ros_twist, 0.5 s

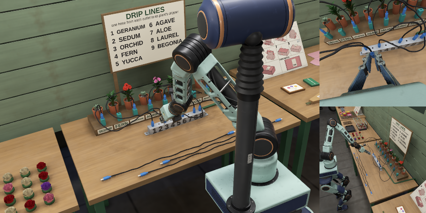R 554 135 113, 71 3 -71, 9 -100 4, 12. Base. Camera -688 583 984, 81 -28 -52, -37 -93 -8

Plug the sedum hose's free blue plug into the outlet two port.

twist: {linear: {x: 0.111, y: 0.008, z: -0.047}, angular: {x: 0.06, y: -0.12, z: -0.05}}
gripper: {position: 0.000}
cmd_vel: {linear: {x: 0.000, y: 0.000}, angular: {z: 0.000}}
